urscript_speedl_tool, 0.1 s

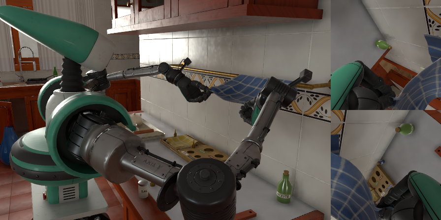R 267 185 850, -29 -6 95, 43 88 19, 0, tips 14 44 124, 21 50 126, 3 47 126, -13 47 122, -28 49 109. L 168 178 1049, 56 -7 -82, -43 -88 -22, 0, tips 16 -47 123, 23 -53 127, 5 -45 124, -13 -47 122, -27 -49 109. Base. Camera 591, 0 23 97, 100 1 0

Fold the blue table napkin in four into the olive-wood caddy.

speedl(in_tool([-0.101, -0.067, 0.003, -0.15, -0.06, 0.58]), a=5) # right
rq_move(255) # right
set_thumb([0.000, 0.000, 0.000]) # right
set_index([0.000, 0.000, 0.000]) # right
set_middle([0.000, 0.000, 0.000]) # right
set_ring([0.000, 0.000, 0.000]) # right
set_little([0.000, 0.000, 0.000]) # right
speedl(in_tool([-0.094, 0.080, -0.048, 0.16, -0.01, -0.52]), a=5) # left
rq_move(255) # left
set_thumb([0.000, 0.000, 0.000]) # left
set_index([0.000, 0.000, 0.000]) # left
set_middle([0.000, 0.000, 0.000]) # left
set_ring([0.000, 0.000, 0.000]) # left
set_little([0.000, 0.000, 0.000]) # left
set_base([0.000, 0.000, 0.00])
